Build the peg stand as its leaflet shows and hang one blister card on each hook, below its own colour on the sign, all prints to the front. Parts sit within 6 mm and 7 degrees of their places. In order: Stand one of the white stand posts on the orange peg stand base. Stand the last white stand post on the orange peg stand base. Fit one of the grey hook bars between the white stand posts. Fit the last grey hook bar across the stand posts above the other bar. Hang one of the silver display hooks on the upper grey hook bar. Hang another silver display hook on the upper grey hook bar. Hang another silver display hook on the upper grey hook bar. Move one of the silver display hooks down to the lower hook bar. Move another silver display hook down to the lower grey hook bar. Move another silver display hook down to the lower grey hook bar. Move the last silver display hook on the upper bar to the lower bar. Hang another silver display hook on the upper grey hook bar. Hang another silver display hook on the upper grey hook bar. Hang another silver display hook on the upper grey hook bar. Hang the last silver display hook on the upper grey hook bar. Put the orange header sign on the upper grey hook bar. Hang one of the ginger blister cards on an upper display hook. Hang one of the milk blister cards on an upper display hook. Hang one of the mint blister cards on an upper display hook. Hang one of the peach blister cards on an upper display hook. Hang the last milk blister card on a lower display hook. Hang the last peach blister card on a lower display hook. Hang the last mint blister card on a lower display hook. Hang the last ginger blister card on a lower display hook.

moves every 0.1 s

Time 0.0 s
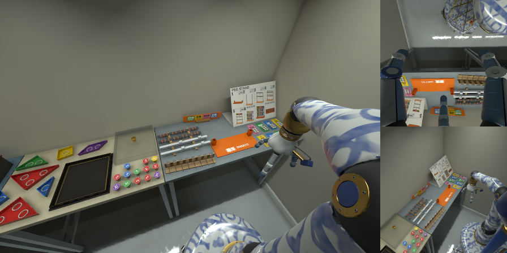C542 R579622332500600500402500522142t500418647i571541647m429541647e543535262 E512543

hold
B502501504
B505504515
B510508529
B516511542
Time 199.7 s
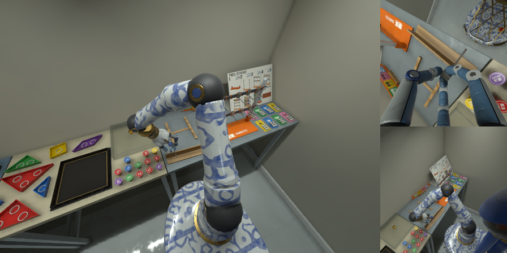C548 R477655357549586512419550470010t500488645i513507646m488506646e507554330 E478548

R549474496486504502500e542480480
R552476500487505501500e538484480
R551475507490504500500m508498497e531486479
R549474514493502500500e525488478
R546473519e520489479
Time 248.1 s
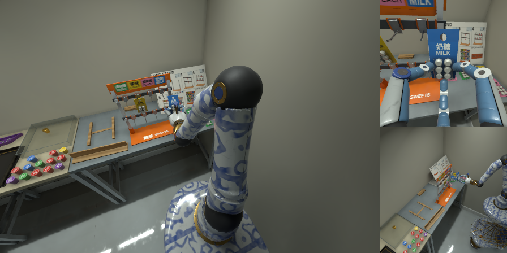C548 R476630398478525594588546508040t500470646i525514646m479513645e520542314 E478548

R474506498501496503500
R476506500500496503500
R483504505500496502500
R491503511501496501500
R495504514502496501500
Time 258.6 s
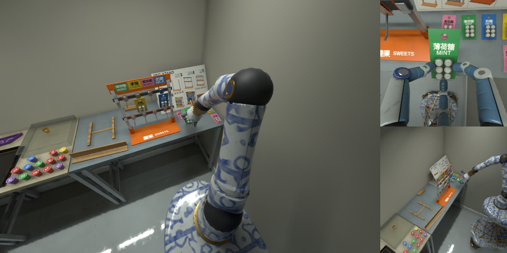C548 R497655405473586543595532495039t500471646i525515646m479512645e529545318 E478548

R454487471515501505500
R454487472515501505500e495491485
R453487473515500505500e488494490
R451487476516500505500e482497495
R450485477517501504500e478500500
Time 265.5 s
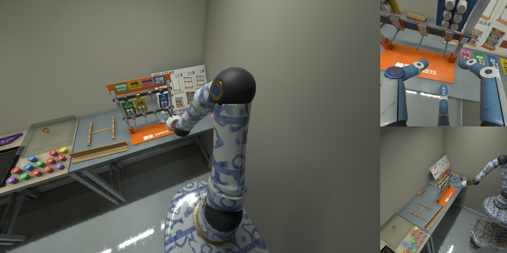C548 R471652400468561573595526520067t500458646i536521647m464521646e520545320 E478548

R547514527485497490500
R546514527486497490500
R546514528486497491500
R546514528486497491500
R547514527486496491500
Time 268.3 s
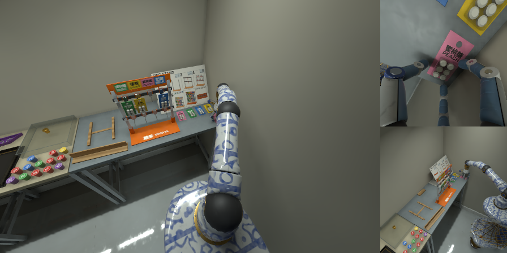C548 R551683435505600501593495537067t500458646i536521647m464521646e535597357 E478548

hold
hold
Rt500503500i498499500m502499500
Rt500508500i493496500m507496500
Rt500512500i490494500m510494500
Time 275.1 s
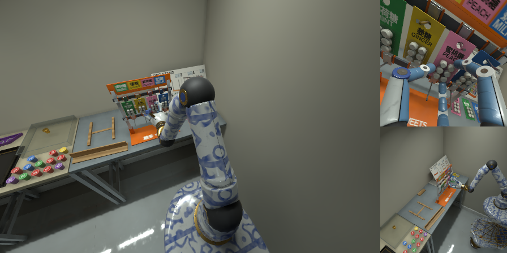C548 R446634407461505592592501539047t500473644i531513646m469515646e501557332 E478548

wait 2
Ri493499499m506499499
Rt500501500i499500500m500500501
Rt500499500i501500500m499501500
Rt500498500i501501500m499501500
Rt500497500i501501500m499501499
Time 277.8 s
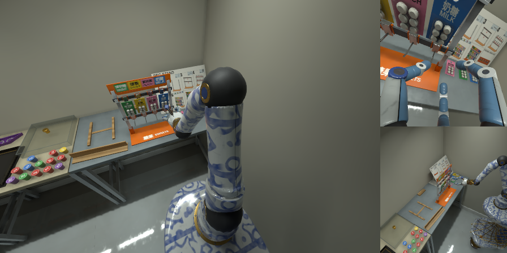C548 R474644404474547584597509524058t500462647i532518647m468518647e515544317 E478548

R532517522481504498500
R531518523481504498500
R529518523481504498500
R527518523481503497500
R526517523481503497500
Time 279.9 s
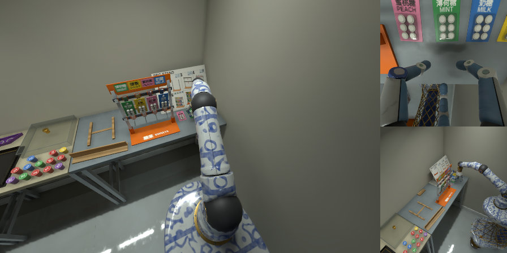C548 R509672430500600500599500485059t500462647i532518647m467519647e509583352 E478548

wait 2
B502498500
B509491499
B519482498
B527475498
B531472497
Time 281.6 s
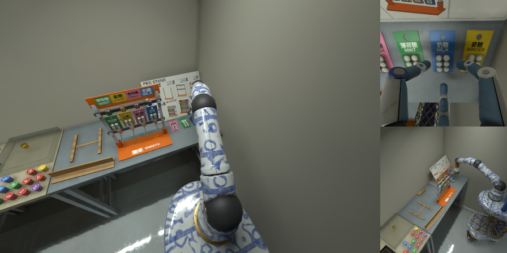C548 R509676430500600500599500485059t500462647i532518647m467519647e510587354 E478548

R501519501
R500509500
hold
hold
Rt500504500i497499500m502499500
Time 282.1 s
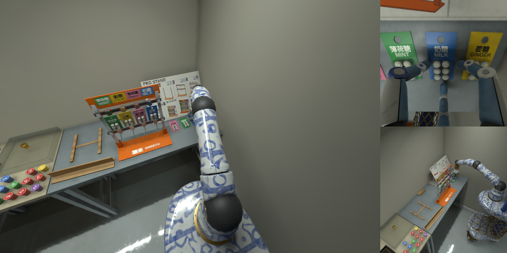C548 R510683431500600500599500486059t500462647i532518647m467519647e510589355 E478548

Rt500509500i492496500m507496500
Rt500503500i498499500m502499500
Rt500505498i494496498m506496498
Rt500509497i489493496m511493496
Rt500513496i485491494m515491495
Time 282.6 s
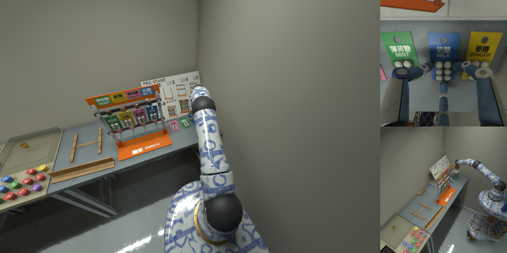C548 R510683431500600501599500486045t500469646i526515646m473516646e510589355 E478548

hold
hold
Rt500510497
Ri487492495
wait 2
R500489499500501500500
R499479498502501500500
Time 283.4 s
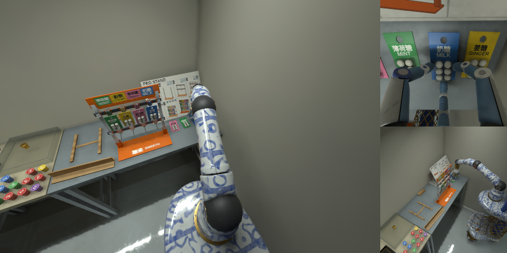C548 R510680431500600501599501485043t500470646i525515646m474515646e510588354 E478548

R496473494508503500500
R493472490513505500500
R490474485516506500500
R487480483516506500500
R486485482517506500500
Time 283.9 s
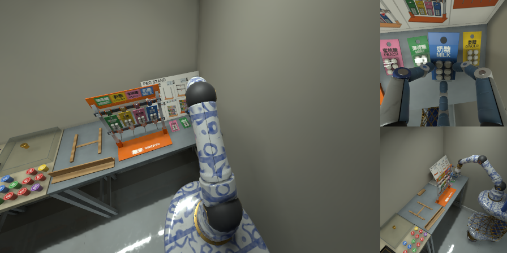C548 R506669426501597524597505478043t500470646i525514646m474515646e505565341 E478548

R485489481517506500500
R483492479517505500500
R482495477517505501500
R481497475517505501500
R479499474517504501500
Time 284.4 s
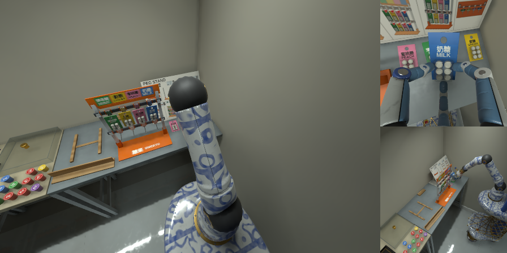C548 R495664414503583556595516471043t500470646i525514646m474515646e495552324 E478548

R477501473518504502500
R478503472518504502500
R477504470518503502500
R476505468518502502500
R476505466518502503500
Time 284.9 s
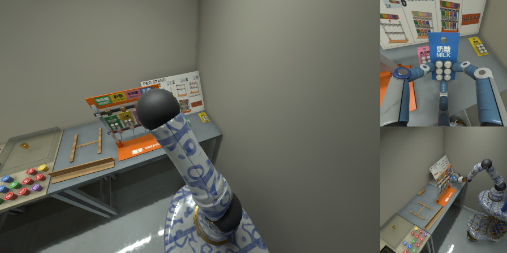C548 R483664399503560580592529474043t500470646i525514646m474515646e479553312 E478548

R475505465518501503500e462518482
R475504463518501504500e460523481
R475503462517500505500e461525480
R478501464516499505500e465525479
R480500467515499505500
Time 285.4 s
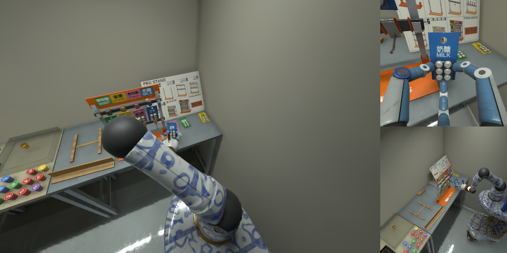C548 R470664379499533595589543486043t500470646i525514646m474515646e461563301 E478548

R484500473511499504500
R488500481508499503500
R493500491504499502500
R497501497
hold
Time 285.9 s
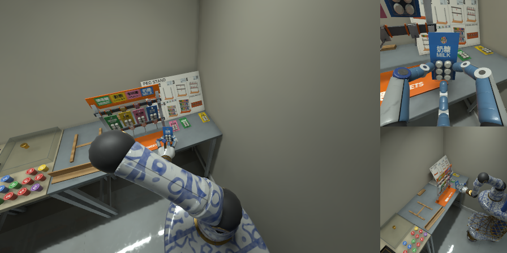C548 R466663372496523597587548492043t500470646i525514646m474515646e454569296 E478548

hold
hold
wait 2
R489502498501498500500
R478505496501495500500i488492496
R474506496500493499500
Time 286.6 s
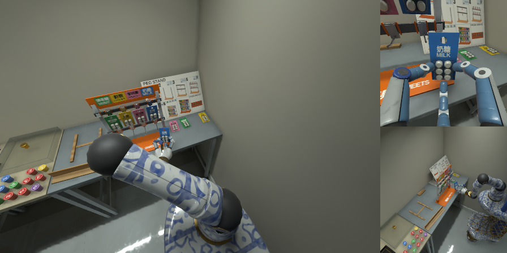C548 R460665372492523597588548496043t500470646i525514646m474515646e452571295 E478548

R477506497500493499500
R485504501500494500500
R492502505500495500500
R497501508500495500500
R499501508500495500500
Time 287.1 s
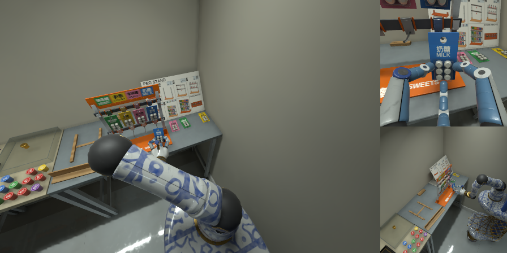C548 R453667373482523596588547505043t500470646i525514646m474515646e451573296 E478548

R500501507500495500500
R500501506501496500500
R500501505502496500500
R500501505502496501500
R500501505501496501500
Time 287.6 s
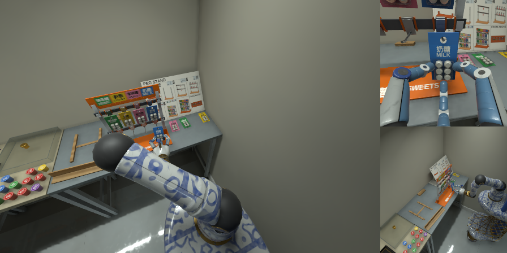C548 R453667376475521595587548513043t500470646i526514646m474515646e450576299 E478548

R500502506502496500500e496509504
R499502508503495501500e494513505
R498501510504495502500
R498502511505495502500
R498502511505495501500
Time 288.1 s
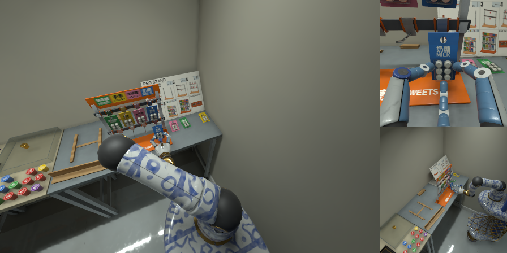C548 R452668381467515593585548522043t500470646i526514646m474515646e448583303 E478548

R498501511504495501500
R498501509504496501500
R499501505503498501500
R499500502
hold
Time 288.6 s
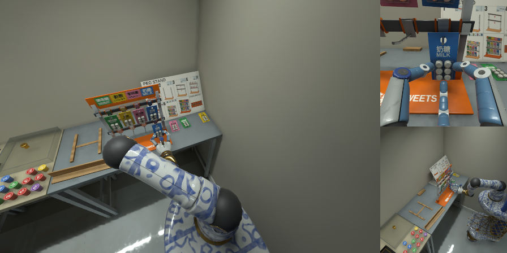C548 R451669384462509592583548530043t500470646i526514646m474515646e447588307 E478548

R501500500
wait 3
Rt500506498i493496497m506496498
Rt500501500i499500500m501500500
Rt500499500i501500500m499500500
Rt500498500i501501500m499501500
Rt500498500i502501500m498501500
Rt500497500i502501500m498501500
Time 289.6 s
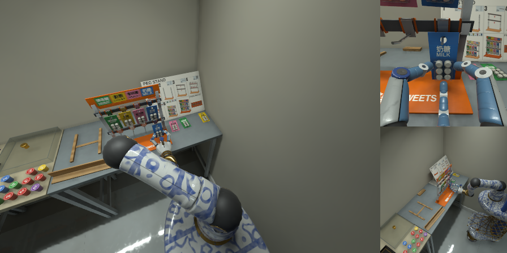C548 R451669384462509592583548530048t500468646i528516647m473516646e447588307 E478548

Ri502501500m498501500
Rt500498500i503501500
Ri502501500m498501500
Rt500499500
Ri501501500
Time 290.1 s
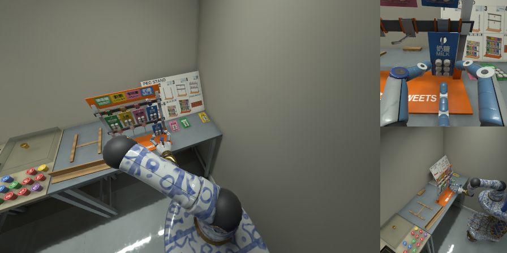C548 R451669384462509592583548529054t500465647i531517647m470517646e447588307 E478548

hold
hold
hold
hold
hold
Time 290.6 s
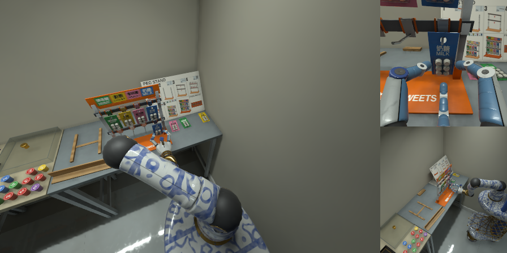C548 R451669384462509592583548529055t500464647i531518647m470518646e447588307 E478548

hold
R501499491500504500500
R501499481500508500500
R501498475499510500500
R502498476498511499500t500498500i501501500m498501500
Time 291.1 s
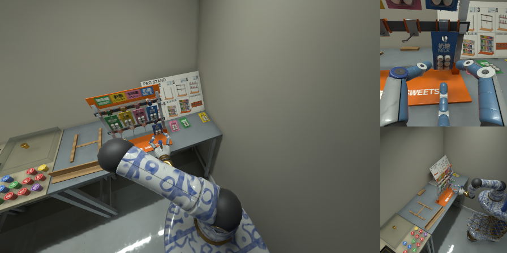C548 R452668378471509595585548522055t500464647i531518647m469518646e447585302 E478548

R503498481493511497500e507475482
R504499487487509496500e515464487
R508499495483507496500
R512500502481505496500
R518500508480503496500
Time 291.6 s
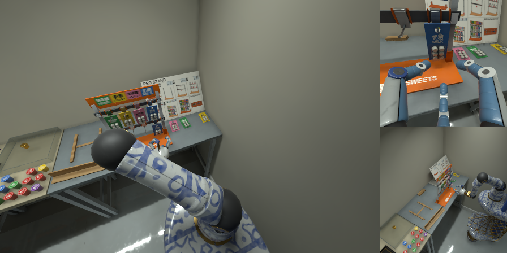C548 R456669373486533594590544498059t500462647i532519647m468519646e455568298 E478548

R522500512480501497500
R526501517480500497500
R529502521480499497500
R530502524480498497500
R531501527480497497500
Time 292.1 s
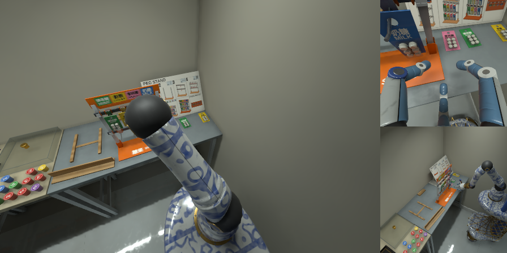C548 R470671382489564576592535483059t500462647i532519647m468519646e477552308 E478548

R529501529481496497500
R528502531481495497500
R524502532481495497500
R519502533481496496500
R512501533481496495500
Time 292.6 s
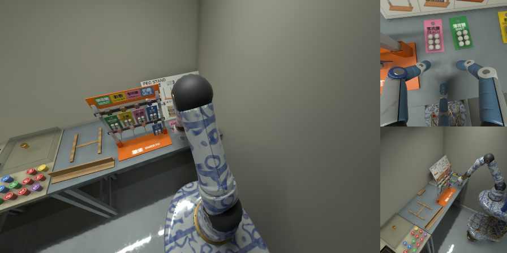C548 R483673397490587548595523480059t500462647i532519647m468519646e499550323 E478548

R505501532481496496500
R496501530481496496500e519525534
R488501528481497496500
R480501525482498495500
R475500521484499496500
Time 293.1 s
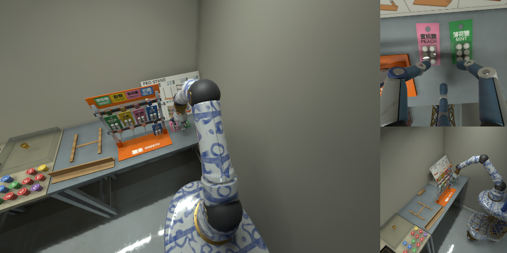C548 R480674412496599515598507480059t500462647i532519647m468519646e506564340 E478548

R476500515487500497500
R481499510491500498500
R489499505496500499500
hold
hold
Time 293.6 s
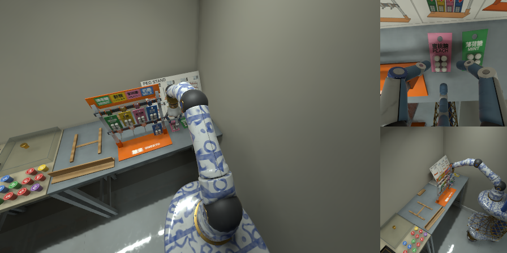C548 R472674417499600501598501480059t500462647i532519647m468519646e500576347 E478548

hold
hold
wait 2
R498512496500500499500
R496523493500499499500
R497523494500499499500
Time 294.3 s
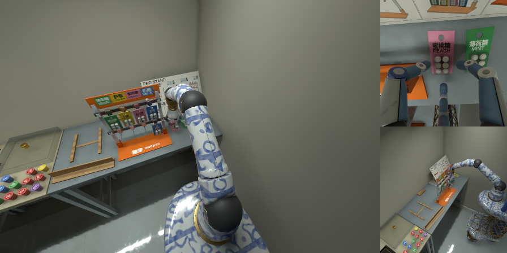C548 R472679415500600501598500480059t500462647i532519647m468519646e499578348 E478548

R499516497
R500509498
hold
R500500500
Rt500503500i497499500m502499500
Rt500508500i493496500m507496500
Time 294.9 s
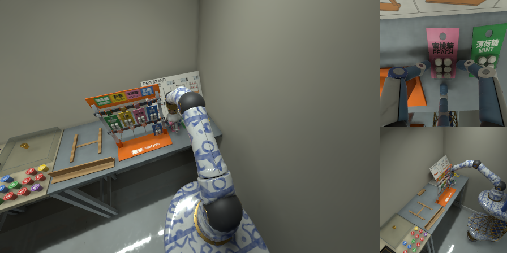C548 R471684414500600501598500481058t500463647i532518647m468519646e498579348 E478548

Rt500506500i496498500m504498500
Rt500504499i494497498m505497499
Rt500502500i498499500m501500500
Ri500499500m503498500
Rt500499501i501500501
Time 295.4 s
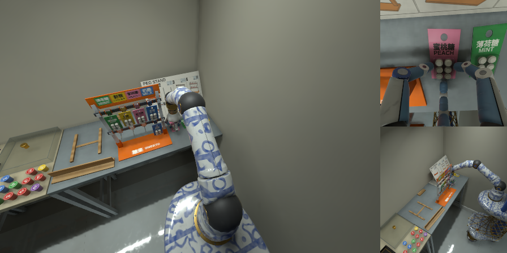C548 R471684414500600501598500481046t500469647i527516647m473516646e498579348 E478548

Rt500499500m503498501
Rm503498501
Rt500506498i494496498m504498499
Rt500511497i489493496m509495496
Rt500513496i485491494m512493494
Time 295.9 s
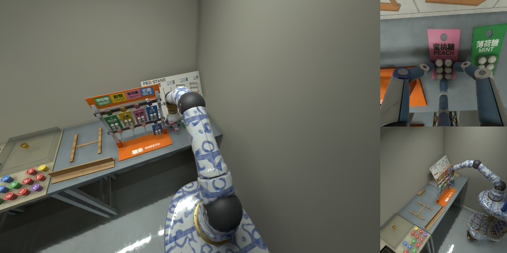C548 R471684414500600501598500481041t500471646i526516646m478513646e498579348 E478548

hold
Ri487490495
Rm510494496
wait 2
R500490500
R501480499502501501500
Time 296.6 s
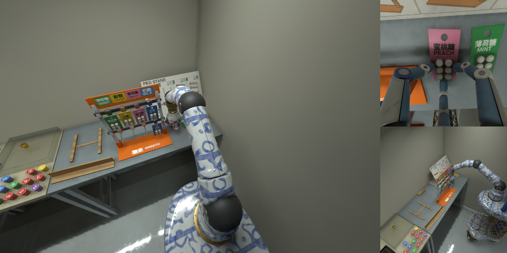C548 R471681414500600501598500481039t500471646i525516646m478512645e498579348 E478548

R505479497507503505500
R510483496512504509500
R512488493514505511500
R511491490515507510500
R509493488515508509500
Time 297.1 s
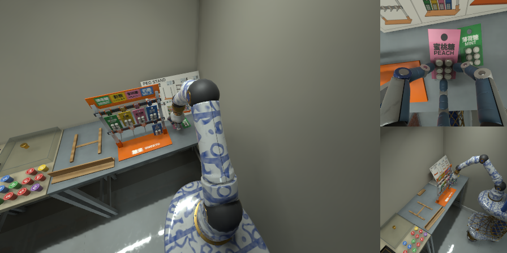C548 R476674411486596525594521473039t500471646i525516646m479512645e506562338 E478548

R507495484515508508500
R506497480516509506500m510496496
R504498477516510505500
R501500473515511503500
R499501469515511501500
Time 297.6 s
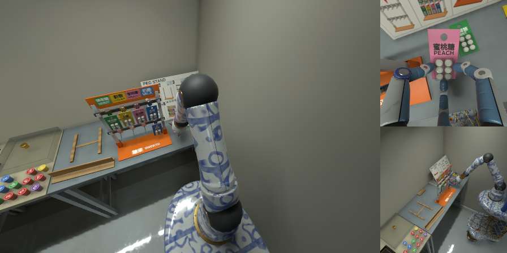C548 R477672400485583554586538466039t500471646i525516646m479513645e502551325 E478548

R496502466516511499500
R494503463516511497500
R491504461516511495500e440512464
R488505459517509493500e438519461
R483504458517506492500e441524457
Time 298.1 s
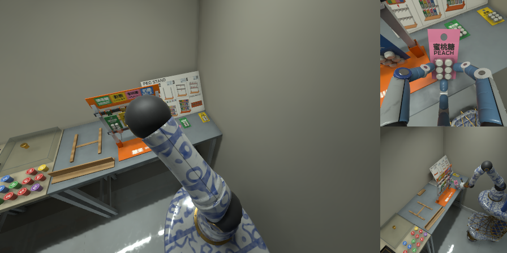C548 R475673382499565576582543463039t500471646i525516646m479513645e474554307 E478548

R478503459517504491500e447528455
R474501464518499492500e455530457
R472498470518495493500i487489494m509495496e463529461
R471495480516491496500e473525470
R472493489514488498500
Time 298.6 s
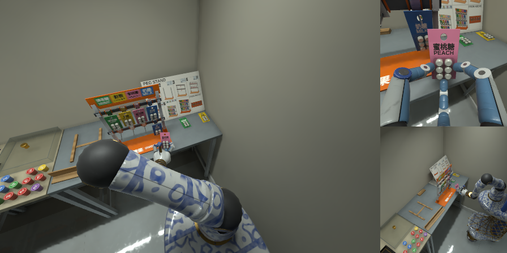C548 R460670365499536593589543484039t500471646i525515646m479513645e454567288 E478548

R474492497512486500500
R478490501510486502500
R484492503507489503500
R489494503505492503500
R494497502t500511496i487490494m508495497
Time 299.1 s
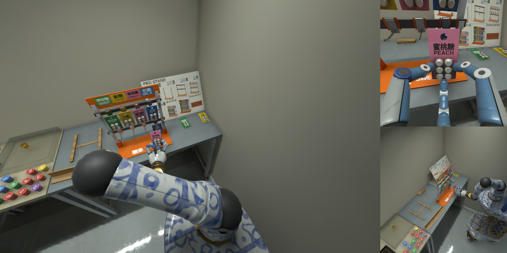C548 R451665366480523595588546508039t500471646i525515646m479513645e449573285 E478548

R498499501
R500500500500499500500
hold
hold
hold
hold
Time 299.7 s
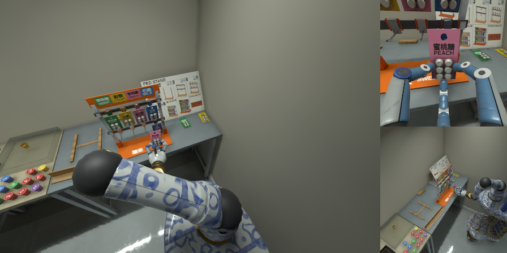C548 R450665366479523595588546509039t500471646i525516646m479513645e449573285 E478548

R490503499500499500500
R479505498500498500500
R475506498500498500500
R477505499500497501500
R484504505500496501500e496507500
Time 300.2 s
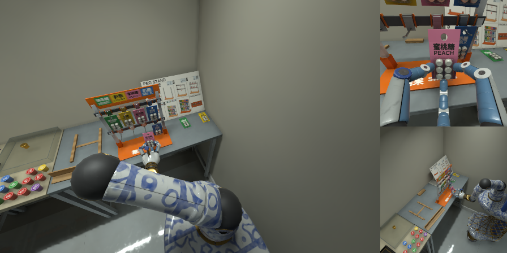C548 R440668366475522594587547512039t500471646i525516646m479512645e448575284 E478548

R491503511500496500500
R495502511501496500500
R498502509502496501500
R499502508502497501500
R498502508502497501500
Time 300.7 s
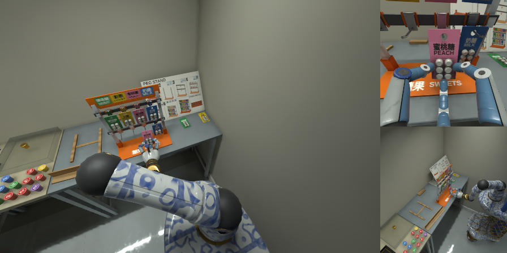C548 R438669371469520593586547519039t500471646i525516646m479512645e446579287 E478548

R497502509503497501500
R497501510504497502500
R498502511505497502500
R498502511505497501500
R497501510504498501500
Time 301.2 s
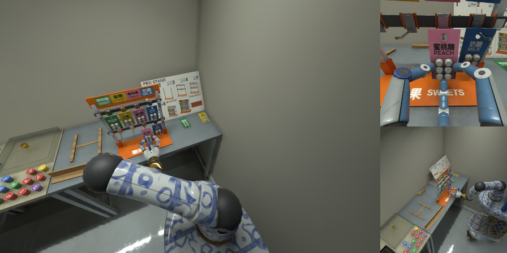C548 R436670376464512592584547527039t500471646i525516646m479513645e443586291 E478548

R497501509504498502500
R498501506
hold
hold
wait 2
Rt500506498i494494498m504498499
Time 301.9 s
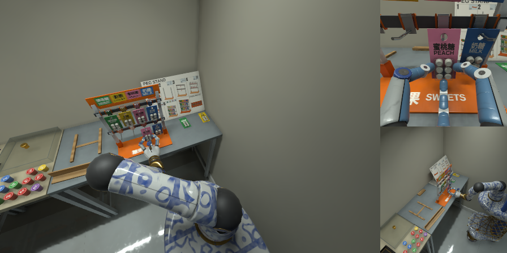C548 R435671378462508592583548529039t500471646i525515646m479513645e442590293 E478548

Rt500501500i499500500m500500501
Rt500499500i501500500m499500500
Rt500498500i501501500m499501500
Ri501501499m498501499
Rt500498500i502501500m497501500
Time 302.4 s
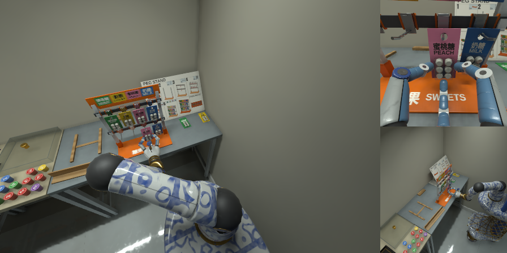C548 R435671378462509592583548529044t500469646i527517646m477514646e442590293 E478548

Rt500495500i504502500m494504500
Ri504501500m494504500
Rt500497500i503500500m495503500
Rm495503501
Rm495503501
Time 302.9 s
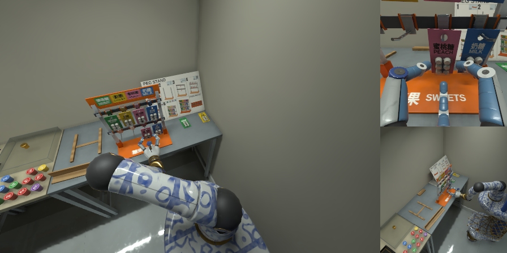C548 R435670379462509592583548529053t500464646i531518646m472516646e442589293 E478548

Rm494503501
hold
Rm494503501
hold
hold
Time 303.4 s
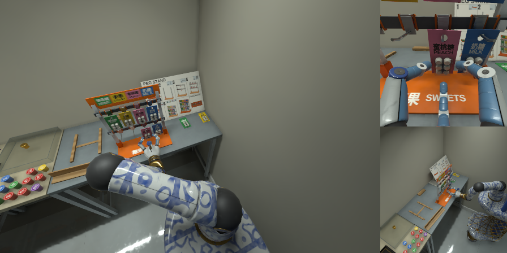C548 R435670379462509592583548529054t500464646i531518646m470517647e442589293 E478548

Rm494503500
hold
R501501496
R505500481500504500500m494504500e498496484
R508498465498508499500t500498500i502501500m493505500e501487473
